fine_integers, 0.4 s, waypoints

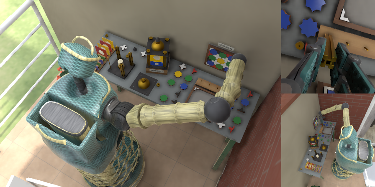R 648 -642 141, 0 0 -100, 1 100 0, 19. Base. Camera -401 -694 1678, 40 29 -87, 49 -87 -6
64769,-64167,14135,226,31403,47,1944,0,0,0

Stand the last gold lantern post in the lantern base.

64803,-64207,15830,226,31399,49,848,2,1,1
